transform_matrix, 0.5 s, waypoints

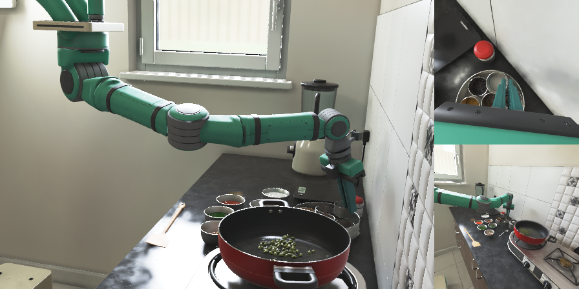R 885 35 75, 27 24 -93, 67 -74 0, 6. Camera 808 -1299 579, -23 94 -25, 97 25 3
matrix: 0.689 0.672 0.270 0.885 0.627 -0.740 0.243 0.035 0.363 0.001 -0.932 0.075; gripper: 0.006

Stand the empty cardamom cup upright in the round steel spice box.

matrix: 0.699 0.661 0.273 0.885 0.619 -0.750 0.233 0.035 0.359 0.006 -0.933 0.045; gripper: 0.000
